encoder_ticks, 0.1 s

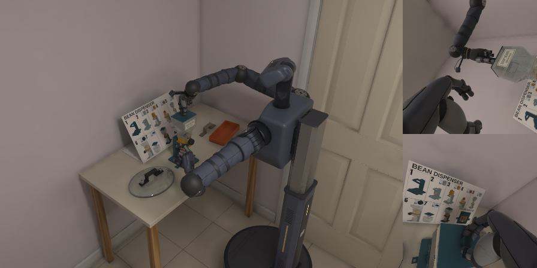R joints 103 -6 -91 72 68 -103 107, 568 88 346, 2 2 -100, 84 -54 0, 17, tips 15 30 124, 24 62 125, 6 62 125, -10 43 56, -22 42 51. L joints 52 79 -112 119 -103 -83 117, 440 293 250, 100 -3 -1, 1 50 -86, 49, tips 15 -15 124, 24 -79 125, 6 -79 125, -10 -40 66, -22 -39 59. Torso joints 730. Base. Camera -615 1427 1441, 51 -64 -57, -78 -62 0
3225,1981,1012,2871,2817,877,3260,17,15,30,124,24,62,125,6,62,125,-10,43,56,-22,42,51,2635,2943,779,3401,875,1109,3377,49,15,-15,124,24,-79,125,6,-79,125,-10,-40,66,-22,-39,59,730,0,0,2048

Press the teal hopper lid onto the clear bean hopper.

3223,1981,1010,2869,2815,879,3259,2,17,51,117,22,52,122,6,53,121,-10,44,55,-21,42,51,2635,2942,780,3400,876,1110,3378,49,15,-15,124,24,-79,125,6,-79,125,-10,-40,66,-22,-39,59,730,0,0,2048
